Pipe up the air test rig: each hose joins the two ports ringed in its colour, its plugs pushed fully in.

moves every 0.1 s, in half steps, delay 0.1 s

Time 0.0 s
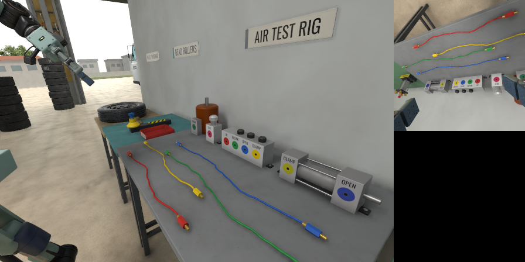C520 R401504414568573499467532589138e322434335

hold
B502498501
B507494505
B515489511
B522483516
B529477520
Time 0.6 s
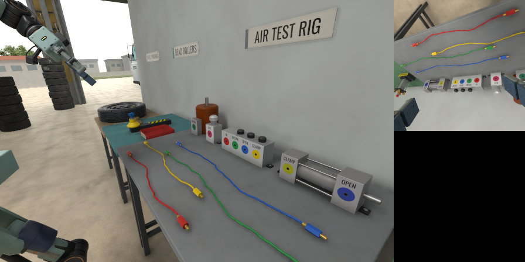C520 R405504414568573500465532588138e326434334

B535473524
B539470527
B543468530
B545466531
B545466531
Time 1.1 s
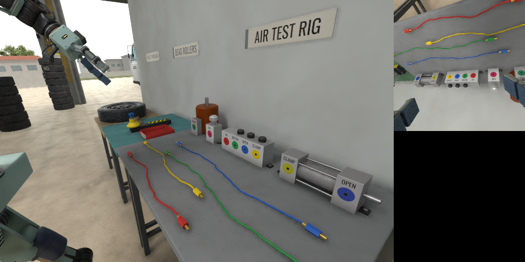C520 R422504414568573507457532584138e350434327

B544466531
B543467531
B541469528
B537472525
B531477522
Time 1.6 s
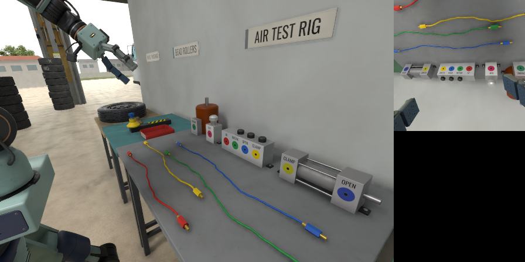C520 R442504416566573515447532579138e380434322

B524481518
B518486513
B510492507
hold
hold
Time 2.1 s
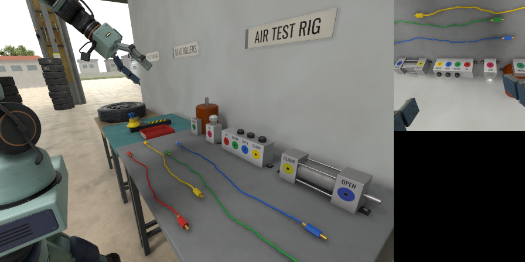C520 R451504418565574518443532576138e396434320

hold
hold
hold
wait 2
R502500499500502500500
R504500499502504501500
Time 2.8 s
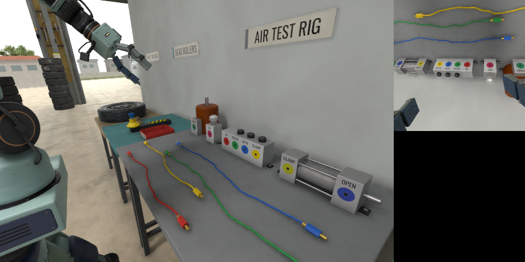C520 R450504418566573518444532576138e396434320

R506500498507510502500
R507500496509514504500
R511500495512518505500
R514500492516522506500
R516500492519528508500
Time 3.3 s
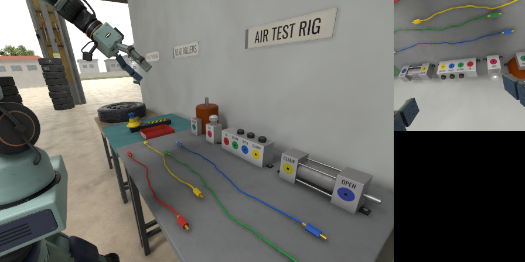C520 R452504417565574516453524585138e396434321

R518500491521532509500
R520502491523536508500
R524500488527540509500
R525500485529544509500
R527500485531550508500
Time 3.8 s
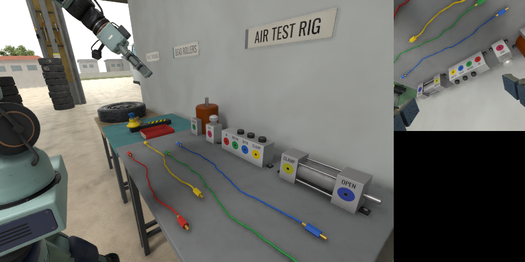C520 R458504415563577511483500599138e395434322

R529500484532552510500
R530498482534556510500
R534498479537560509500
R534500479539562508500
R533498477539566508500
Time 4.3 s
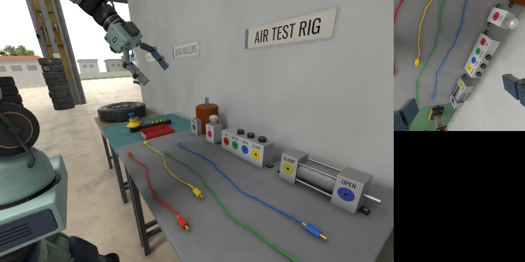C520 R466504410559580504536469588138e395433325

R535498474539570508500
R537498474541572506500e509500510
R538500471542576503500e510500508
R538498470544578503500
R537496468544580503500
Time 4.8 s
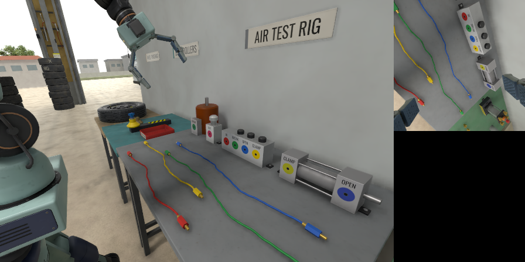C520 R476503403554584497581449528138e396433328

R537496468542582503500
R539496467542582501500
R538496465543584499500
R537496461543586499500
R535496462541584498500
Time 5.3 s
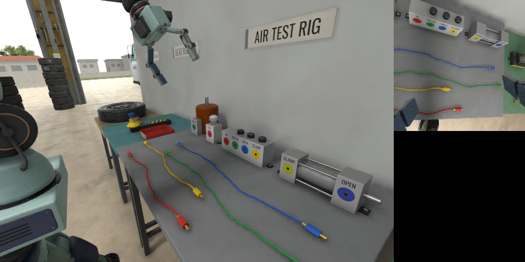C520 R487502394548588492570457443138e398433331

R535496462541586498500
R540498465538584496500
R564514477526568495500
R590534489514552496500
R603550490506544498500
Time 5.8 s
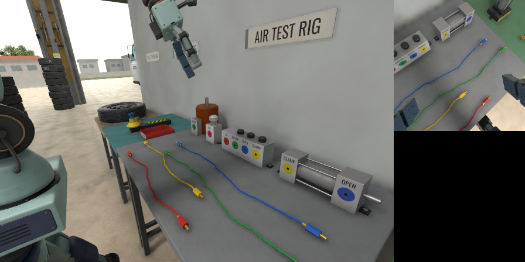C520 R500504385542590487510481402138e402433337

R603558483505542497500e576522571
R599562474507540494500e581526555
R597568466507538496500e582532545
R593572461507536496500e582536538
R587576454507536496500e580540529
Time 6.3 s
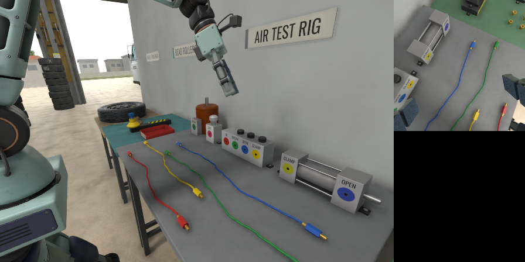C520 R528521379536590477471487405138e423440355

R580576450507534496500e578542521
R575578447505532497500e576544513
R567578447505530495500e571544504
R558576444505528497500
R551572443505526497500
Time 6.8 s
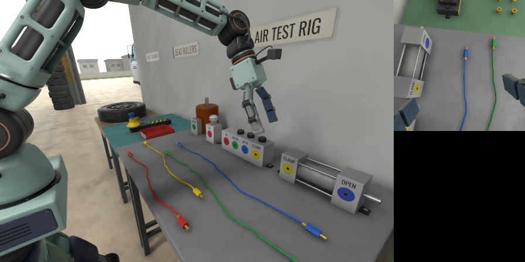C520 R548542366529591471442493419138e445452361

R545570445505526497500
R538566449505522497500e548540485
R533560452505520497500e542536481
R525554454503518497500e537532484
R521548461503516497500
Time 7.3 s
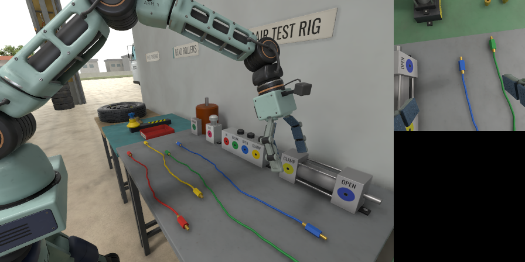C520 R559559351524592469425498434138e460464358

R516540467503514497500
R513532472502510499500
R508528477502508499500
R507518486502506499500
R502510491
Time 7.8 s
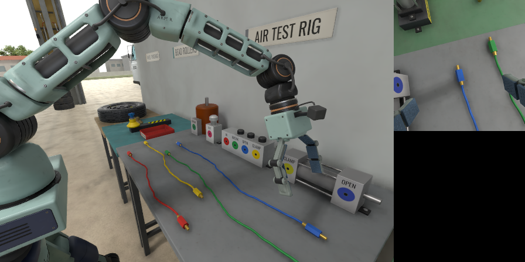C520 R563569344521593469418500443138e467471356

hold
hold
hold
hold
R501510498500500500460
R503520497500500500460
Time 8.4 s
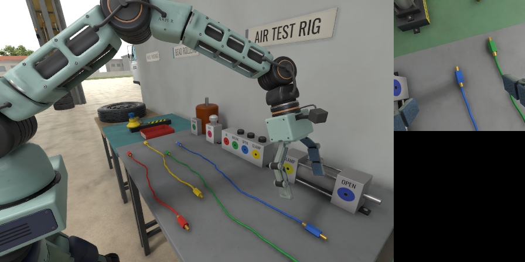C520 R563570343521593469418500443138e468472355

R507530494500500500460
R507532494500500500460
R504534493500500500460
R507534494499500498460
R507536494500500500460
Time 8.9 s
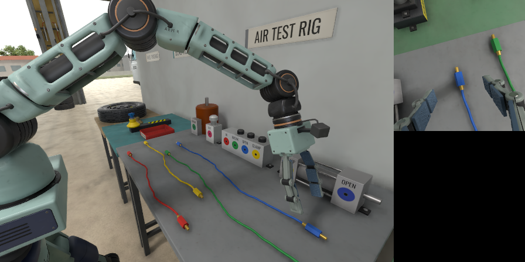C520 R565578341521593469418500443078e470476355

R507534494500500500468
R506534492
R506534492
R506536492
R504536493
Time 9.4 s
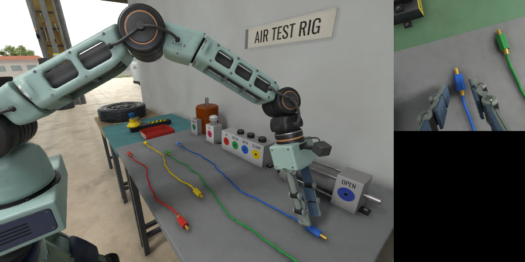C520 R567588339521593469418500443038e474482355

R502532493
R503526495
R503514497
hold
hold
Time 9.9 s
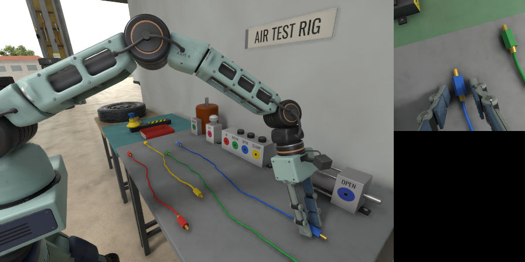C520 R567594338521593469418500443038e476486355

R500502500500500500462
hold
hold
hold
hold
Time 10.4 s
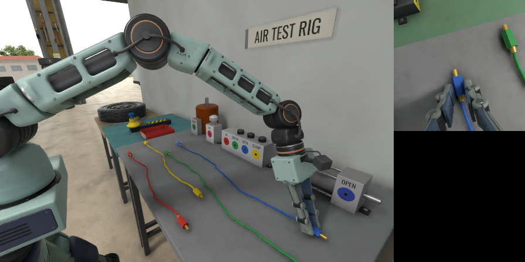C520 R567594338522593469418500443019e476486355

hold
hold
hold
R502496501500494500500
R504488501501490502500
R507476502499482502500
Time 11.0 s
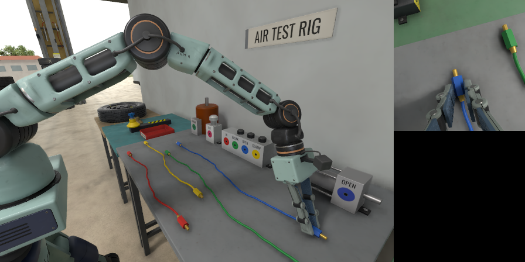C520 R568594338522593469419500442018e476486355

R509468504497474503500
R512468505497470503500
R514476505497466503500
R514486505497462503500
R514494507497462503500
